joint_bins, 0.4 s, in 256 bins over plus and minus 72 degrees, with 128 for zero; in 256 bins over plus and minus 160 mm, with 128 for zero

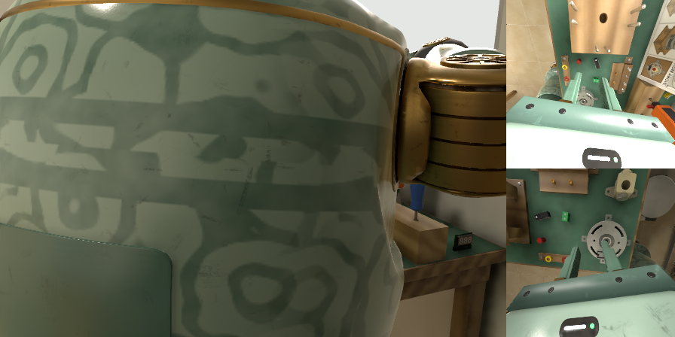R joints 110 0 -106 99 -130 102 98, 457 34 96, 27 -15 -95, -49 -87 0, 40. L joints 96 18 -70 72 128 -134 -46, 597 114 179, 0 1 -100, 54 -84 -1, 34. Torso joints 240. Base. Camera -301 -219 389, 89 39 -24, 40 -92 -1

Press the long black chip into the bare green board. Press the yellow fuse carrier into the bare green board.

128 127 128 128 128 128 128 92 128 129 128 129 128 128 128 79 128 132 89 129
